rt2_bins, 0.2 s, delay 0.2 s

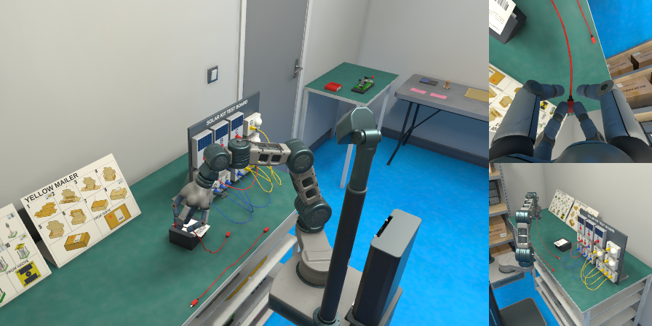R 443 296 302, 22 40 -89, -32 89 32, 28, tips 0 -29 158, 29 0 158, 0 19 159, -18 0 159. Base. Camera -319 1044 1214, 49 -69 -53, -80 -60 4

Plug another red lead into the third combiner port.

0 127 128 135 133 126 129 233 128 128 128 128 128 128 128 128 128 128 128 128 128 128 128
